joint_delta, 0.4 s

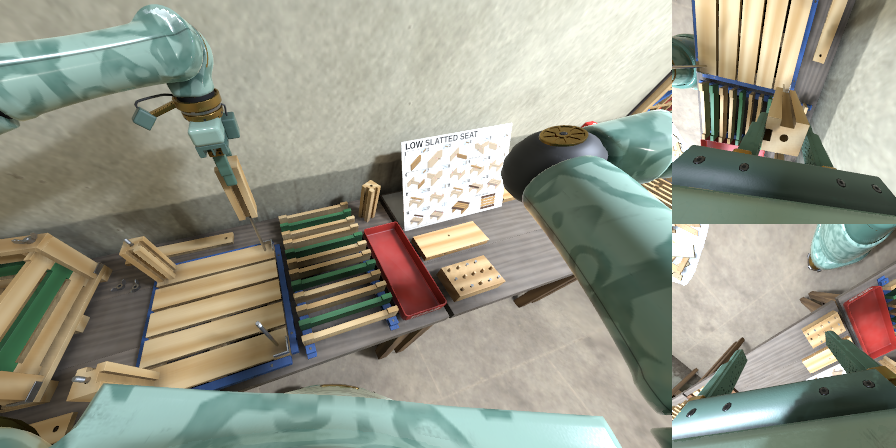R joints 90 -5 72 111 36 138 22, 314 -514 1147, 0 0 -100, 0 100 0, 110. L joints 108 45 -97 94 136 -112 15, 496 247 1139, 0 0 -100, 94 35 0, 44. Torso joints 402. Base. Camera 122 4 1434, 64 3 -77, 5 -100 0

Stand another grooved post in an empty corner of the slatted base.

L485503501507481514497490 B500500500
